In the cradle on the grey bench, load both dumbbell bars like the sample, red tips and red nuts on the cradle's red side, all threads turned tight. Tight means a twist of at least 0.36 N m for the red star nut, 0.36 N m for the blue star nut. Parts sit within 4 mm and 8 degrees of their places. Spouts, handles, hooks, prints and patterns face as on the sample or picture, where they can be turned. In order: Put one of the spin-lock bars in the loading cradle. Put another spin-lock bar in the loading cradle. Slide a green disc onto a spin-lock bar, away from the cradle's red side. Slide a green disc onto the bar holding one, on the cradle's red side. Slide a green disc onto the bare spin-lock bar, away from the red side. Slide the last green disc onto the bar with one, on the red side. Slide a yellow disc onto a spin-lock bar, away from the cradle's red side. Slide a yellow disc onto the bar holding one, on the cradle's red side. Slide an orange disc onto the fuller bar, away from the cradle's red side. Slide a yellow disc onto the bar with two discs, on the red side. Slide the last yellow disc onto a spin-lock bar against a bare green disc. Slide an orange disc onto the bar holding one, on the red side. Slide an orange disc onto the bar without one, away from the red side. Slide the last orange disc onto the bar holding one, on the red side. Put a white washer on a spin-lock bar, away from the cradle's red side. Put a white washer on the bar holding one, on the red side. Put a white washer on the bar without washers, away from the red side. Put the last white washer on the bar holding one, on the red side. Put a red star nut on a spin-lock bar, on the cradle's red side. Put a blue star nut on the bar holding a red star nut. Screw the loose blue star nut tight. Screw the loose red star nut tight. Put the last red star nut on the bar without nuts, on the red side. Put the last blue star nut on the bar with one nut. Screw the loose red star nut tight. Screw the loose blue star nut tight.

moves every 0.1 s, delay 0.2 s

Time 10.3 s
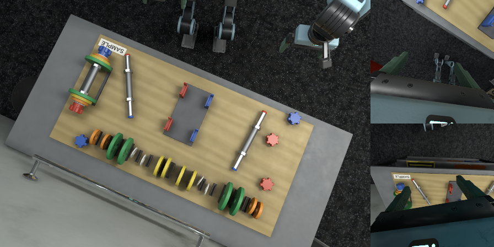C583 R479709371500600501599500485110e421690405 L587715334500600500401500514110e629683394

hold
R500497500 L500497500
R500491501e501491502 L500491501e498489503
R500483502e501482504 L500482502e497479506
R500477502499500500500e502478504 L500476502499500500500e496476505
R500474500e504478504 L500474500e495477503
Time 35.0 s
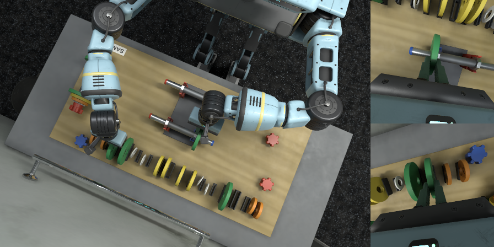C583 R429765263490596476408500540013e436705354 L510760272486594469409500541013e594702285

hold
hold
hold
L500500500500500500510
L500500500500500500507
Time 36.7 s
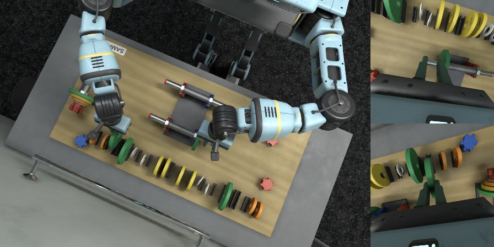C583 R436755278489596474408500540013e427695367 L520749255487595472409500541023e603700284

R529502526498500500500 L521504455501499500500e504506498
R531504522498500500500 L521503454501500500500
R531506520498500501500 L521502455501500499500
R530507517498500501500 L520503457501500499500
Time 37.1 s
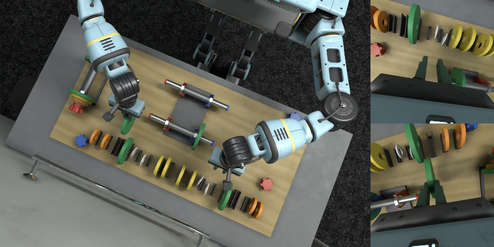C583 R448756290488595471409501540013e423692375 L529751235488596474408500540023e605703284

R524505512 L515504465
R515504507 L509507478500500500500
R508502503 L503506489
R503500501 L501502496
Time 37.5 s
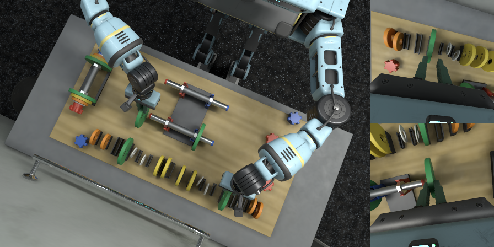C583 R458760295487595470409500541013e424691375 L536753220489596476409500540023e601707283

hold
hold
R500497500499500501500
hold
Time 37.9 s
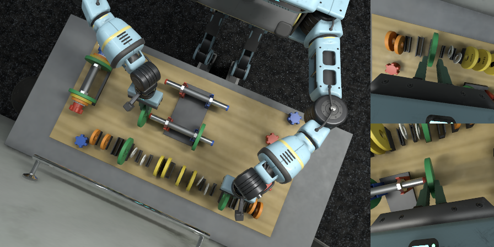C583 R459761296487595470409500540013e424691374 L536754219489596475409500540023e600707283

hold
R504497500 L500503500
R508497498 L499508498501500500500
R510497497 L498517496
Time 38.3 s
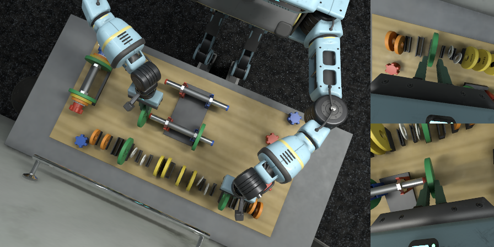C583 R459761295487594470409500541013e424691374 L536754219489596475408500540023e600707283

R511497496e507496493 L497522495
R515497494e509494491 L498518496
R518497493e511496487 L499510498500500500477
R521497492e512497486 L500503499
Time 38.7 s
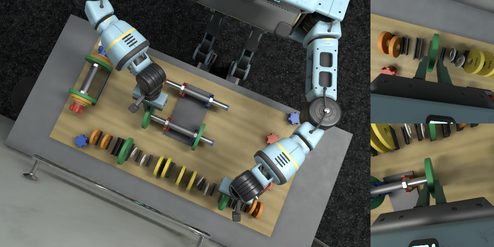C583 R464761293487594470409500541013e427690370 L535762217489597476408499540023e597712283

R521497491e513497486
R520497491499500500500e514496486
R519497492
R513497495
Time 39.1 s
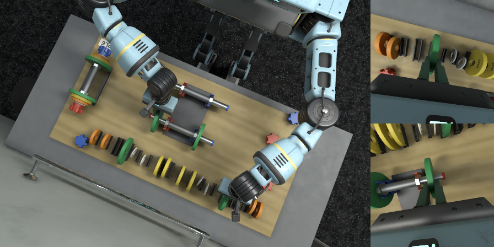C583 R473761290487594470409500541013e433689363 L535763216489596476408499540013e597712283

R507497497
hold
hold
hold
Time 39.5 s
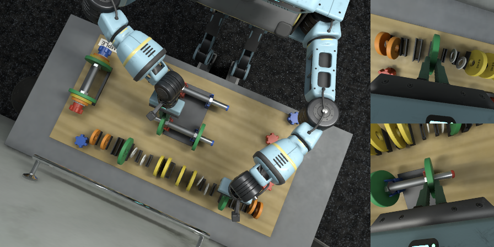C583 R477761288487594470409500541013e436689361 L535763216489596476408499540013e597712283

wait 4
R500499500500500500510
R500499500500500500507
hold
hold
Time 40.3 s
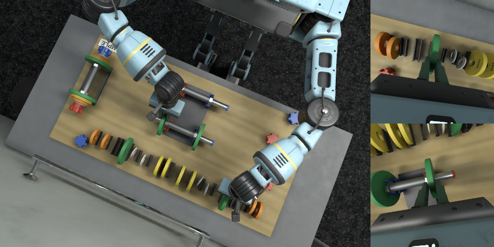C583 R477760288487594470409500540020e436689361 L535763216489596476408499540013e597712283

R500499501 L500497500
R501495502 L500488500
R501488504 L501479508
R500481506 L502473523498500500500e523481500
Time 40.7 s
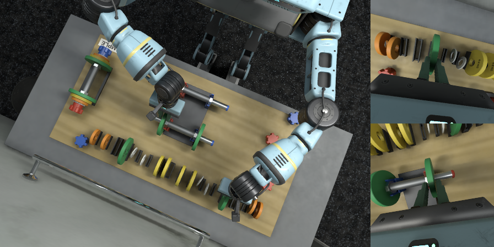C583 R477759288487594470409500541020e436688361 L535762216489597477409499540013e597712283

R495479501 L503477539498500501500e535479502
R484483491 L503481550499500502500
R474490484502500499503 L500489556500501504500
R470495480 L505495554499500502500
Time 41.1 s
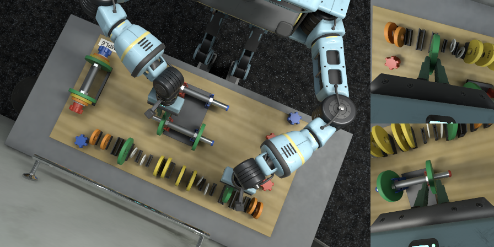C583 R474751287487594470409500540020e435685364 L537754231490596475408501540013e609704283

R472499479501500499500 L506499554499500501500e525495504
R472501479501500500500 L507501555499500501500e522493505
R471502479501500500500 L506501555498500501500e516495504
R471503479501500500500 L505501554498500501500e514494504
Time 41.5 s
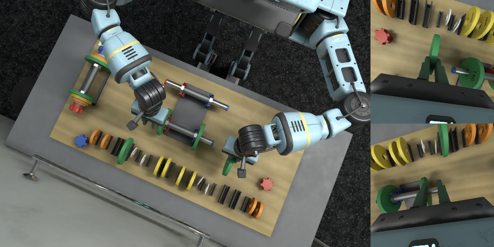C583 R461750278488595472408500540023e434690362 L539754255488596473408500540013e621702285

R471504478501500500500 L505502554e509495503
R472505479501500499500 L506503555499500501500e505496502
R474503480501500499500 L506502553498500501500e501495501
R477504483 L506502552498500501500e495493501
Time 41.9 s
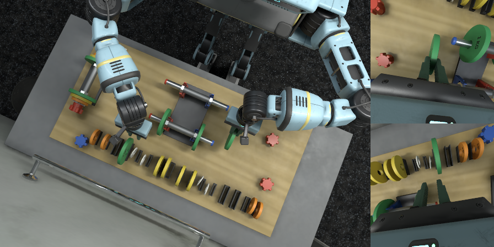C583 R448752268489596474408501540023e437695357 L542756279488595471408500540013e625701286

R483506487 L504503544e491494500
R490506492 L501504530499500501500e491497499
R496504496500500501500 L499502516e493499499
R499503499 L499500506e496499500
